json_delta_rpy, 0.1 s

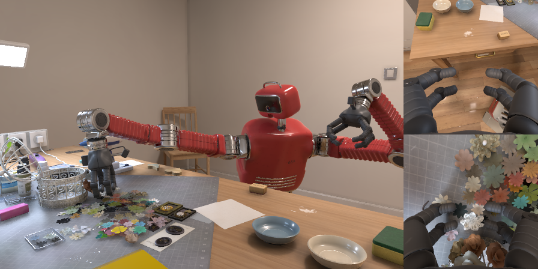R 568 -721 2, 4 12 -99, 100 6 5, 48, tips 18 -32 131, 18 32 131, -18 32 131, -18 -32 130. L 592 54 147, 38 -55 -74, -82 -57 0, 48, tips 18 32 131, 18 -32 130, -18 -32 130, -18 32 130. Camera 1475 -532 331, -98 12 -16, 12 99 0

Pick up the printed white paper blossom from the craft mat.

{}
